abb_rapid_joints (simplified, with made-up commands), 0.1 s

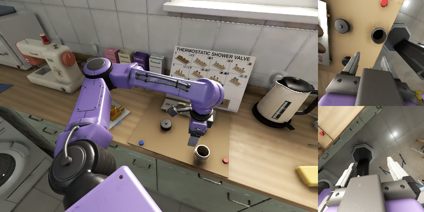R joints 152 65 58 127 -16 -119 97, 354 -235 268, 0 0 -100, 0 -100 0, 94. L joints 104 60 83 125 -45 -111 46, 403 193 137, -1 1 -100, -82 -57 0, 64. Torso joints 766. Base. Head 47 46. Camera 105 59 604, 47 51 -72, 74 -68 0
T_ROB_R: MoveAbsJ [151.8,65.1,57.9,127.3,-16.0,-119.0,97.2], v10, fine, tool0;
T_ROB_R: g_MoveTo 94.0;
T_ROB_L: MoveAbsJ [103.8,59.9,83.4,125.5,-45.3,-111.0,46.2], v10, fine, tool0;
T_ROB_L: g_MoveTo 64.3;
Set_torso [766.4];
Set_base [0.0,0.0,0.0];
Set_head [47.3,45.7];

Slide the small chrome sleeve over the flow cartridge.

T_ROB_R: MoveAbsJ [151.8,65.0,58.0,127.3,-15.9,-118.9,97.3], v10, fine, tool0;
T_ROB_L: MoveAbsJ [100.5,50.0,83.8,120.8,-49.3,-106.9,49.3], v400, fine, tool0;
Set_base [0.0,-0.1,0.0];
